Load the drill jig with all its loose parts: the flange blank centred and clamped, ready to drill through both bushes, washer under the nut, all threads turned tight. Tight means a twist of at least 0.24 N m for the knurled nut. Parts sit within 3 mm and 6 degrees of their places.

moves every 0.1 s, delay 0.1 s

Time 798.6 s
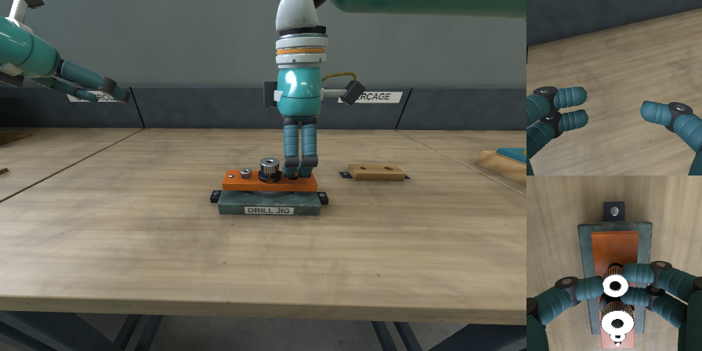C532 R515537313503600501499501400013t500483629i512515630m488512630e580484281 L431512337521557579594510467045t500532629i512469630m488470630e367476236 E500532

R500505500
R500505500
R500506500
R500506500
R501505500
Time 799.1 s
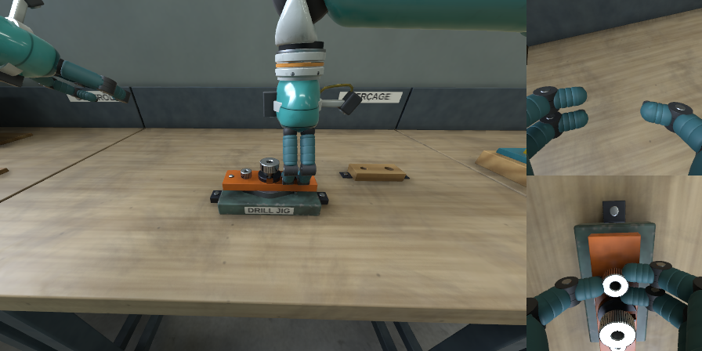C532 R515541313503600501499501400013t500483629i512515630m488512630e580485281 L431512337521557579594510467045t500532629i512469630m488470630e367476236 E500532

R501503500
hold
hold
Rt500503498i500496498m500498499
Rt500500501i500499500m500499500
Rt500499500i500502500m500502500
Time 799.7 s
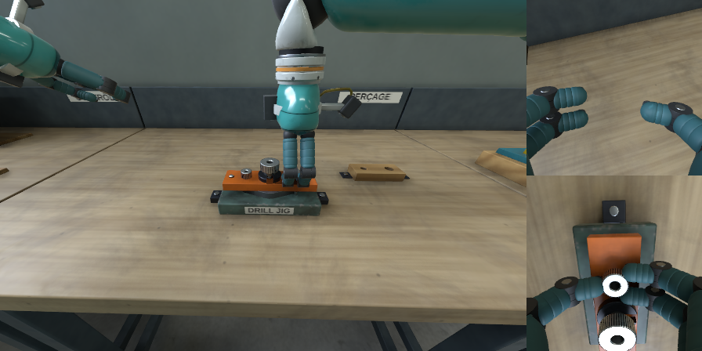C532 R515541313503600501499501400013t500483629i512515630m488512630e580486281 L431512337521557579594510467045t500532629i512469630m488470630e367476236 E500532

Rt500497500i500503500m500503500
Rt500496500i500504500m500504500
Rt500494501i500506500m500509500
Rt500494501i500506500m500510501
Rt500494502i500506501m500510502
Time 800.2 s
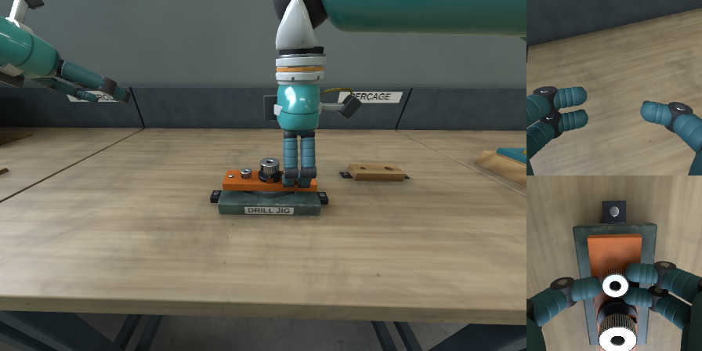C532 R515541313503600501499501400023t500479629i512520630m488518629e580486281 L431512337521558579594510467045t500532629i512469630m488470630e367476236 E500532

Ri500505501
R500502500i500502501m500505502
R500497500t500497501
R500488500t500498501
R505482503502500501500t500503500m500501500
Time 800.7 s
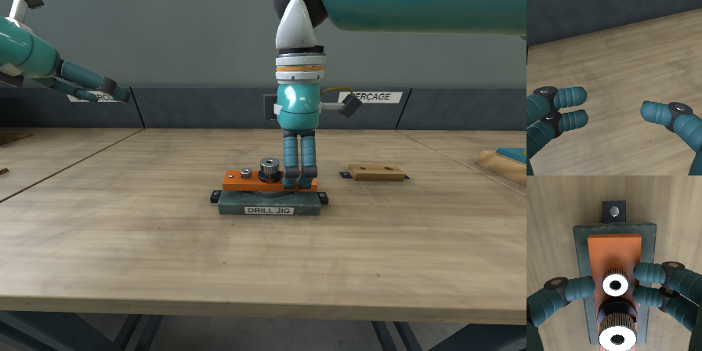C532 R515541313503600501499501400033t500474630i512524631m488525631e580486281 L431512337521558579594510467045t500532629i512469630m488470630e367476236 E500532

R514482506506500502500t500507498i500497499m500496498
R527486511511500503500t500503500i500498500m500496500
R540489518517500505500t500502499i500497499m500497499
R548491521521500507500t500504498i500495498m500496499
R551490521523499508500t500499500i500499500m500499500
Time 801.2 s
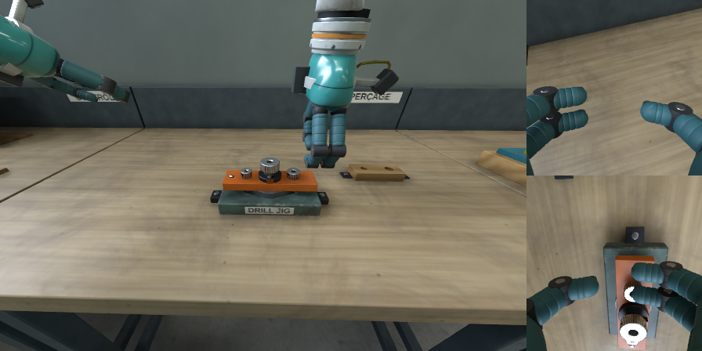C532 R523533323499598517498517402027t500478629i512522630m488523631e590482281 L427512342522557579594510467045t500532629i512469630m488470630e363477241 E500532

R551487520523499508500i500501501
R551485518523500507500m500501501
R551482516522500507500
R551479514522500507500
R547478513520500506500
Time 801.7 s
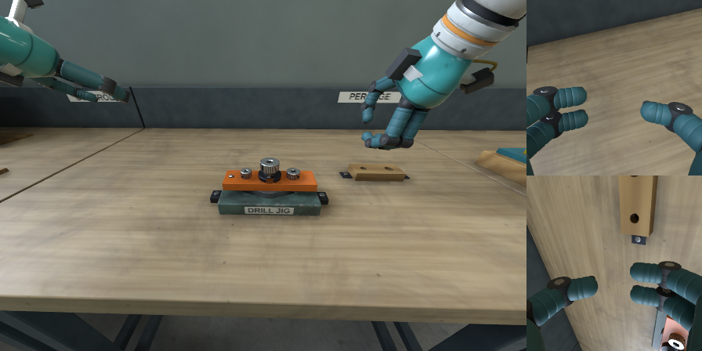C532 R554524330486581557494556418027t500477629i512522631m488522631e623479254 L430512337522557579594510467045t500532629i512469630m488470630e367476236 E500532

R541480511518500506500
R533482508514500505500
R523486502510500503500
R513490499506500502500
hold
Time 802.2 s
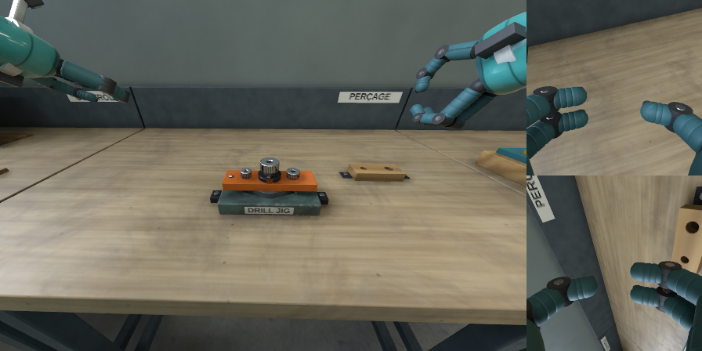C532 R574513335479559578489578438028t500477629i512522631m488522631e636473234 L430512337522557579594510467045t500532629i512469630m488470630e367476236 E500532

R501500500
R500501500500500500500
hold
hold
hold
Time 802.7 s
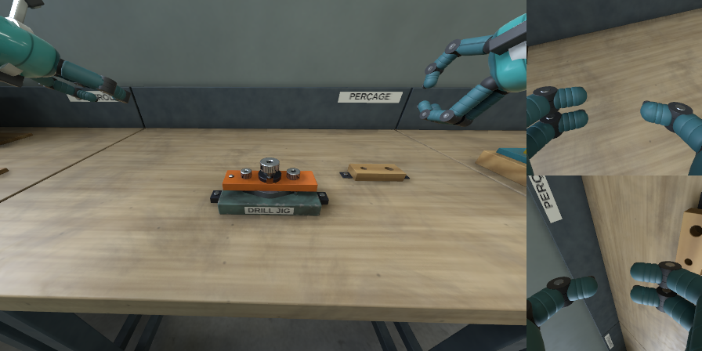C532 R576512334479557579488579440028t500477629i512522631m488522631e637472232 L431512337521557579594510467045t500532629i512469630m488470630e367476236 E500532

hold
hold
hold
hold
hold
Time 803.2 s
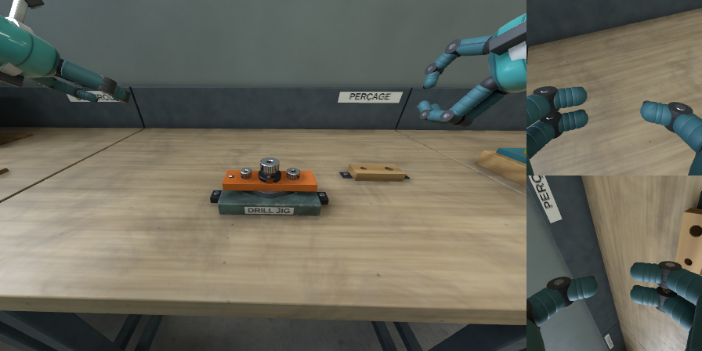C532 R576512334479558579488579440028t500477629i512522631m488522631e637472232 L431512337521557579594510467045t500532629i512469630m488470630e367476236 E500532

done
